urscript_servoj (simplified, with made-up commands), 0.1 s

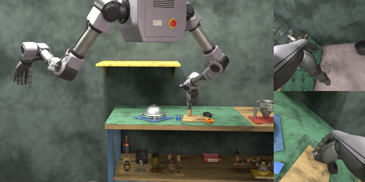R joints -21 38 85 6 -38 56, 342 -573 76, 0 0 -100, 79 -61 0, 16, tips 15 30 125, 22 62 126, 5 61 125, -11 40 66, -27 38 59. L joints 23 24 89 24 -75 -1, 592 425 273, 0 0 -100, -100 0 0, 96, tips 15 12 123, 26 -105 124, 5 -106 125, -16 -106 122, -40 -102 103. Torso joints 685. Base. Camera -1390 1046 530, 81 -56 -15, -57 -82 0
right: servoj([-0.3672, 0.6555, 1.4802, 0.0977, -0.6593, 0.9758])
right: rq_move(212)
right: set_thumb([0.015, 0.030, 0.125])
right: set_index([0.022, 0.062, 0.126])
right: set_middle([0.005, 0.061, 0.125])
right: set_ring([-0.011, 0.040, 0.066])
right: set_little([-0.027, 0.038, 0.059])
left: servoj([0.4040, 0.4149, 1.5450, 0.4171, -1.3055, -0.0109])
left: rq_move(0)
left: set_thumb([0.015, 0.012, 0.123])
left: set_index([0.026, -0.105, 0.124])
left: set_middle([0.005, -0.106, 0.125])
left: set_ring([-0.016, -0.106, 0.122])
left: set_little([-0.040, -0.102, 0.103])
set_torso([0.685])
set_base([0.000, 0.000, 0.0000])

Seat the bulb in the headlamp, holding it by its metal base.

right: servoj([-0.3713, 0.6612, 1.4878, 0.1001, -0.6635, 0.9799])
right: rq_move(255)
right: set_thumb([0.017, 0.052, 0.117])
right: set_index([0.021, 0.051, 0.122])
right: set_middle([0.005, 0.052, 0.120])
right: set_ring([-0.011, 0.040, 0.063])
right: set_little([-0.027, 0.038, 0.057])
